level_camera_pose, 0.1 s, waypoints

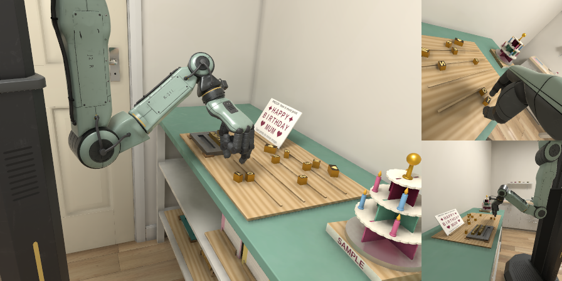R 92 372 814, 2 100 -1, 77 -3 -64, 17, tips 19 31 148, 20 82 150, 8 53 89, -13 48 80. Base. Camera 452, 2 38 93, 100 -6 0
R523593453502600499577497436017t500500500i500500500m500500500r500500500 B500500500

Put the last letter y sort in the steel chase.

R525597447503600497569496428017i500499500m499500501r500500499
